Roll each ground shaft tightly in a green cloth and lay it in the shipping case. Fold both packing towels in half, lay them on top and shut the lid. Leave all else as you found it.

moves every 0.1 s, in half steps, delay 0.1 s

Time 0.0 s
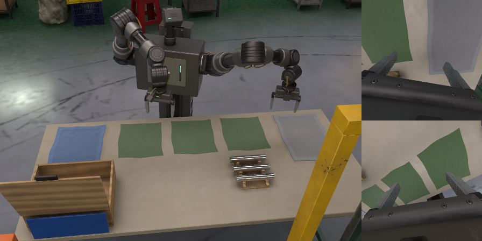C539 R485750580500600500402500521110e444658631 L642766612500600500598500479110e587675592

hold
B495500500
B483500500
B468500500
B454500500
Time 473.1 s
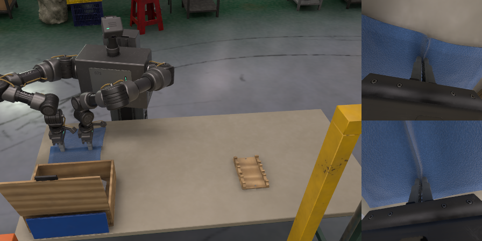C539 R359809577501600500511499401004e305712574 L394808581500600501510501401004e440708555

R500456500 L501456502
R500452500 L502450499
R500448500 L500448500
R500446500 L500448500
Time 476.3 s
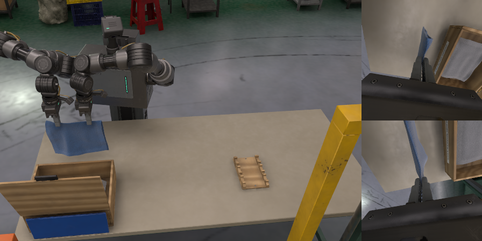C539 R371750557501600500510500401004e318667591 L406750561500600500510500401004e468666566

hold
hold
hold
L501500502
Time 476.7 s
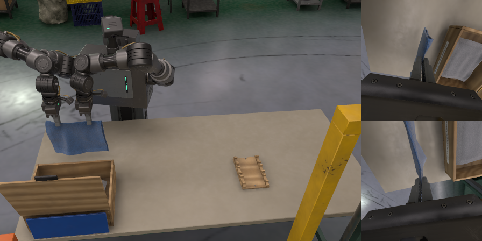C539 R371750557501600500510500401004e318667591 L406750561500600500510500401004e468666566

hold
hold
hold
hold
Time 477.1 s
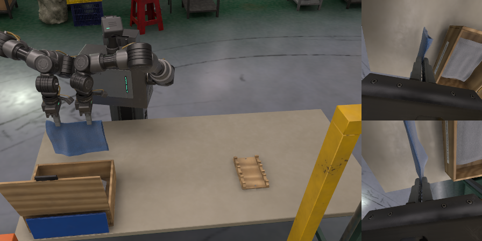C539 R371750557501600500510500401004e318667591 L406750561500600500510500401004e468666566

hold
hold
R501500497 L502500496
R502500492 L501500490
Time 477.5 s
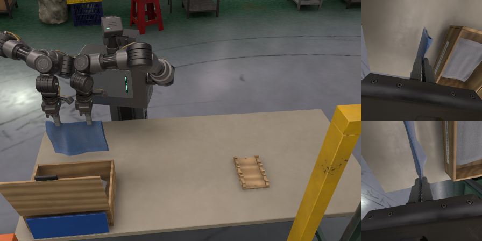C539 R371750557501600500510500401004e318667591 L406750561500600500510500401004e468666566

R502500485 L502500485
R502500477 L503500479
R502500470498498501500 L505500471
R503502465 L505500463
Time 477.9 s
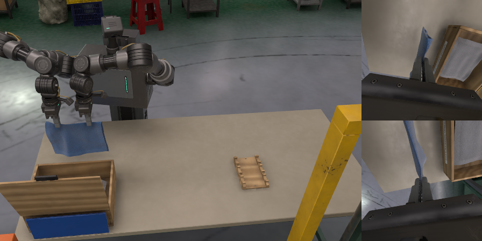C539 R371750555501600500511500401004e320667590 L406750558500600500510500401004e468667565

R506502458 L505502456
R506502454497500499500 L507502451497498499500
R505502449 L505504449
R506504446496500500500 L507504448496500500500
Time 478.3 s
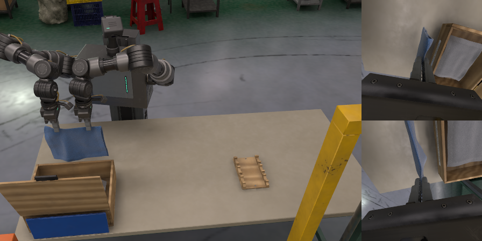C539 R372750547500600499511499401004e324668586 L407750550500600500511500401004e468668564

R506504446496500500500 L506504446494500499500
R506504446494500499500 L506504446494500499500
R505506445494500499500e527506483 L506506446494500499500e488504500
R505508445494500499500 L506506446494500499500e491506501
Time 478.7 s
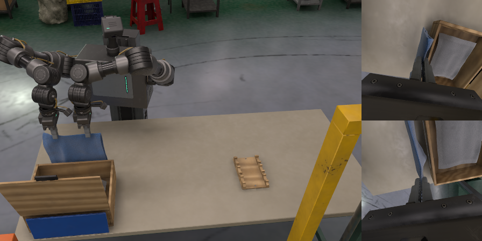C539 R374751536501600497511497401004e329670582 L408751539501600497511497401004e466670563

R506508446493500500500 L506508446493500500500e491508496
R505510449493500500500 L507512448493500500500e491512494
R505514449491500501500 L505516449493500500500
R504520447490500499500 L505520449490500499500
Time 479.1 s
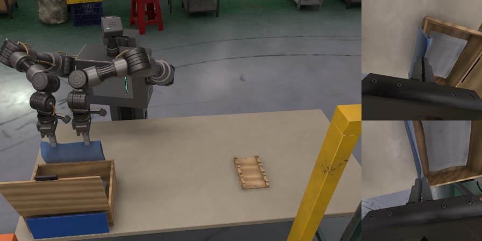C539 R375753525501600493511493401004e335672578 L409753529501600494511494401004e464671562

R504522447490500499500 L504522447487500499500
R505526449489500498500 L505524449487500499500
R505528452487500499500 L507526451489500498500
R504528455488500500500 L506528454490498499500
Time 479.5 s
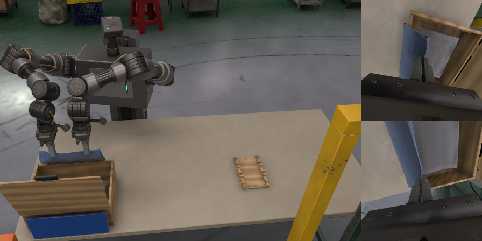C539 R376758515502599487511487401004e338677574 L410757518502599487510487401004e462675560

R505528456490500499500 L505530456490500499500
R505532459490500499500 L505532459490500499500
R505534459490500499500 L505534459490500499500
R503538460490500499500 L504538462490500499500
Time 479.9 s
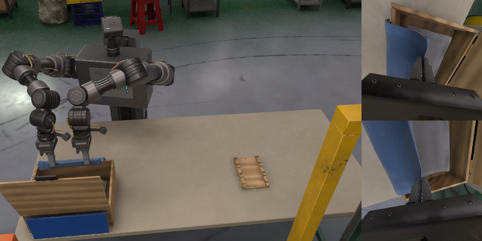C539 R377764506503598481511481403004e340682570 L411763510502598481511481402004e461680557

R503538465490500499500 L503538465490500499500
R502536470492500498500 L504536469492500498500
R502532477493500500500 L504532476493500500500
R502526480 L503526482493500500500
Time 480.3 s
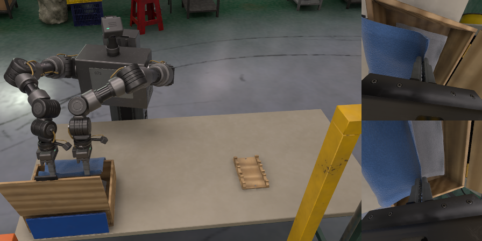C539 R378771499503597476511475404004e341688566 L412771502503597476510476404004e459686554

R501520487496500500500 L503520486
R501512490e503504498 L501514490
R500506496 Le501512494
hold
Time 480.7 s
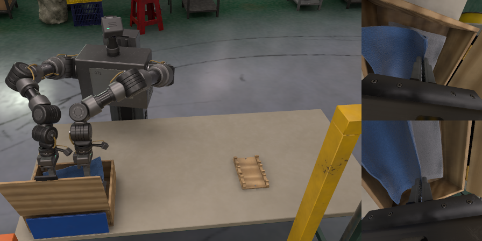C539 R378776495503596473511473404004e342692565 L413776499503596473510473404004e459690553

hold
hold
hold
R500500500
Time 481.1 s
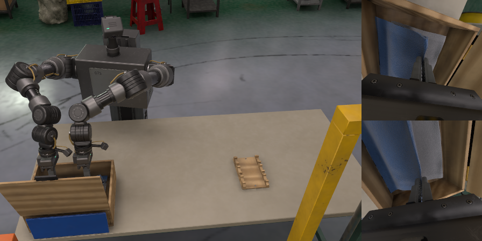C539 R378776495503596473511473404004e343691565 L412776499503596473510473404004e459691552

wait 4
R501502497497500499500 L502502499497500499500
R501504494 L501504494
R502506492497500499500 L502508492497500499500
R501510487497500499500 L501510487497500499500
R501514483496500500500 L504512483494500499500
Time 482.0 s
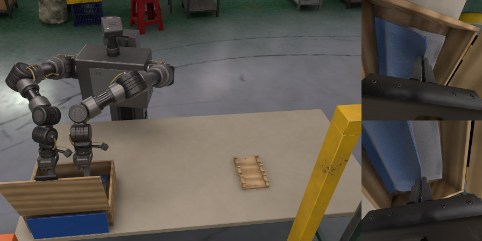C539 R378777494504596472511472405004e343692564 L413776498503596472510472405004e459691552

R502516480494500499500 L503514479
R502516477494500499500 L502518477494500499500e500528488
R503518475494500499500 L503520475
R503520475496500500500 L504520473494500499500
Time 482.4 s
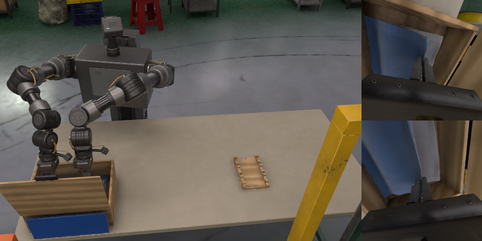C539 R378780491504595469511469406004e344695563 L413779494503595470510470405004e458695551

R503518475496502500500 L504518473
R503516475496502500500 L503516475496500500500
R502516473496500500500 L503516475496500500500e496532490
R502516473496500500500e511534488 L503516472
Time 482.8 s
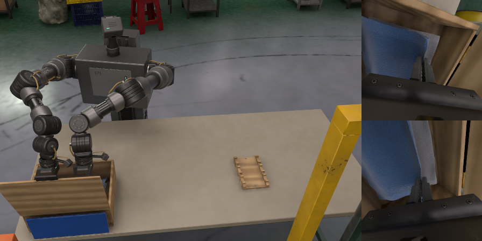C539 R379784486504594467510467406004e347700561 L414783489504595468510468406004e457700549

R503518472e514536489 L503518472497500499500
R503518472497500499500e520530490 L503516472496500498500
R502516473 L503518475e488536496
R503516475 L503514475
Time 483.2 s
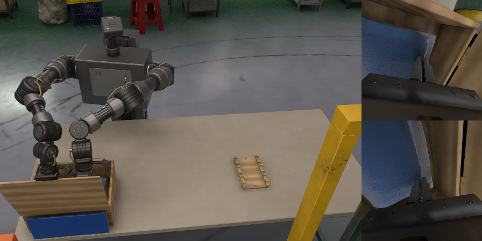C539 R380787480504594466510466407004e351706558 L414787484504594467510466406004e455706548

R502516477 L504516476
R502514480 L502514480498500501500
R502510485 L500512486
R501508490 L502506489
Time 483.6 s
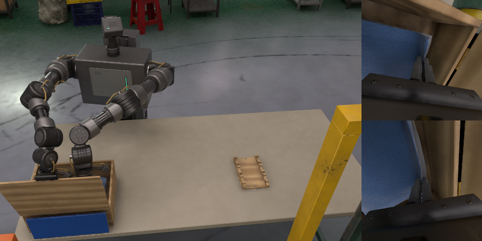C539 R380791475504594466511465407004e356711557 L415790479504594466510466407004e452712548

R500504493e508518497 L502504492e492522498
R500502496 Le494518499
L502502499
hold
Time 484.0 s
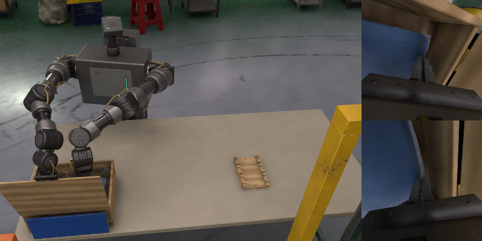C539 R380792474504594466510465407004e358714556 L415791477503594466510466407004e451715548

hold
hold
R499502498498500501510 L499502498499500498510
R500502496500500500522 L501502497500500500522
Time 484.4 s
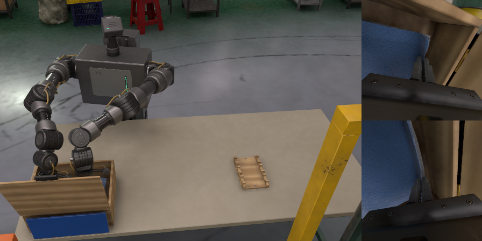C539 R380792474504594466511465407004e358714556 L415791477503594466510465407004e452715548

L501502497
R501500494 L501498494
R502498496 L500498496
R502496496 L500496496
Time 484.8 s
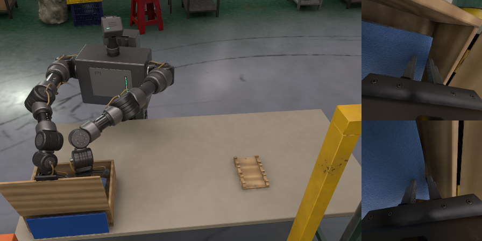C539 R380792473504594466511465407026e359715556 L415792477503594466510466407026e451716548

R501492497 L499492498
R502486499 L499486498
R500478500 L500478500
R501470502500500500503 L501472502500500500503
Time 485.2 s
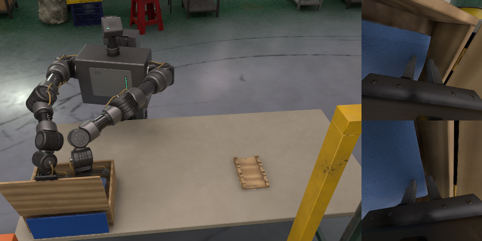C539 R380791472504594466510465407026e360715556 L415790476503594466510466407026e450716548

R500464507 L500464507502500499500
R498458515503500501506 L500458514504500500507
R496458527506500501500 L497456525507500500500
R495456534510500501505 L497458535508500502504
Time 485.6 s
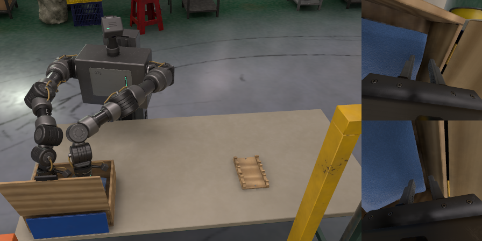C539 R380784474504594466511466407033e359710557 L415783477504594467510467406033e449712549

R497458540511500502500 L495458541510500501500
R496458543511500502505 L498460542510498501505
R496458543510500501500 L496460543510498501500
R494458542510502501503 L495458541510500501504e509456511
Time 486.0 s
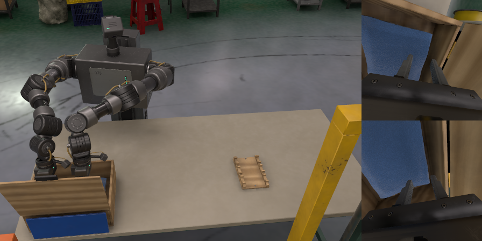C539 R380775481503596472511472405043e357702559 L414775485503596473510472404042e452704550

R496462538510502501500 L494462539510502501500e504454514
R497464535510500501503 L497464535510500501503e501456516
R498470530510500501500 L498470530508500502500e503464512
R496474524 L499476524507500500500e502472511
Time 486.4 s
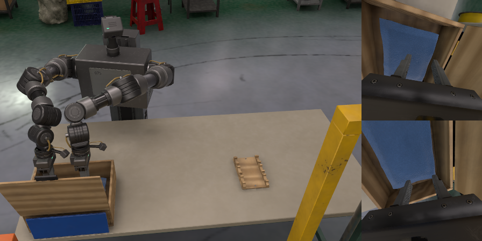C539 R379768489502598478510478403049e354695562 L413767492503598479510479403049e454696552

R497482518506500501500 L499484517
R499488513 L499488513504500500500
R499496506
R501498502
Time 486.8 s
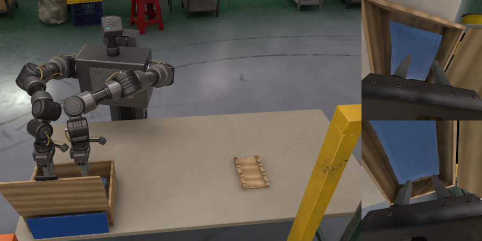C539 R378764493502598482511482402049e354691563 L413764496502598482510482402049e454691554

hold
hold
R500494500498498501503 L505498504
R501490497497494502505 L510496508
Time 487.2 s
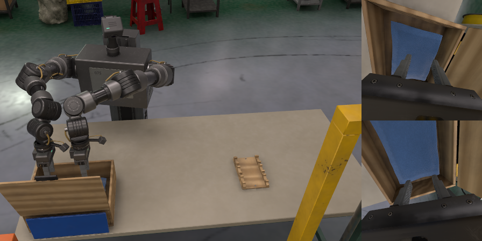C539 R378763493502598482511482402049e354691563 L413763496502599483510483402049e454691554

R502484496492490503500 L518494510
R506478494490486504504 L526494514e539474499
R505470492487482506500 L533492519501500502500e551468498
R506466491487478509504 L539490525
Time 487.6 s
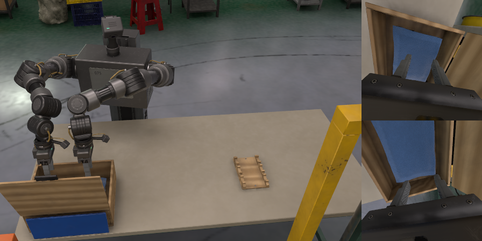C539 R378760492501597477518478404058e352689564 L417763499503598483510483402049e459689553

R507460488482474509500 L545490526
R509458487482472509505 L548490526503500501500
R507456486480472510500 L549488528e560472505
R507456486480472510504 L550488530e559466510
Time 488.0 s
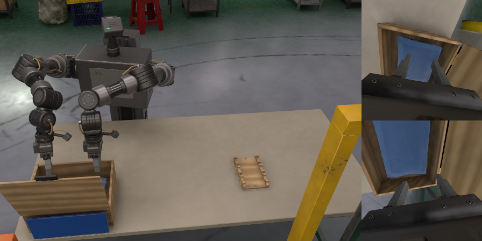C539 R380752489500594466537468413067e350684567 L426760504502599484511484402049e472683553

R509456487480472510500 L550490530503500501500e557470511
R510456486482472509505 L549492533
R511456484482472509500e490472521 L549492533
R511456481479472508504 L548492534503500501500
